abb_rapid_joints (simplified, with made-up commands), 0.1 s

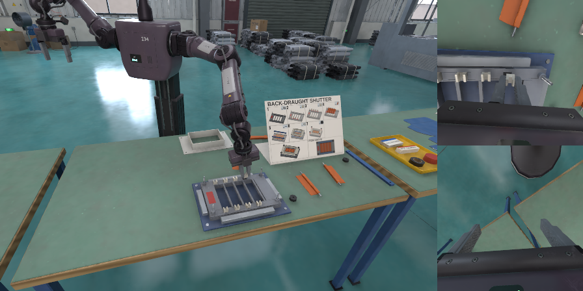R joints 5 136 22 126 -77 52 140, 344 -293 1213, 0 0 -100, 0 100 0, 110. L joints 89 56 -126 47 -67 15 114, 463 612 859, -12 14 -98, -48 86 18, 15. Torso joints 769. Base. Camera 1186 676 1449, -82 -21 -54, -26 96 3
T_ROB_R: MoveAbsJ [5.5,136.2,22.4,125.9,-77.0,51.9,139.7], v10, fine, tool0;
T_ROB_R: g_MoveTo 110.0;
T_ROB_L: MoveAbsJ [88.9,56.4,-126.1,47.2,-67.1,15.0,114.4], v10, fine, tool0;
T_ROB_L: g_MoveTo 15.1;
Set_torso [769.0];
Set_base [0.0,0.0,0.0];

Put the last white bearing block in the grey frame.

T_ROB_R: MoveAbsJ [5.6,136.2,22.4,126.0,-77.0,51.9,139.7], v20, fine, tool0;
T_ROB_L: MoveAbsJ [89.1,56.7,-125.9,47.8,-67.3,14.6,114.7], v30, fine, tool0;
T_ROB_L: g_MoveTo 0.1;
Set_base [0.0,0.1,0.0];
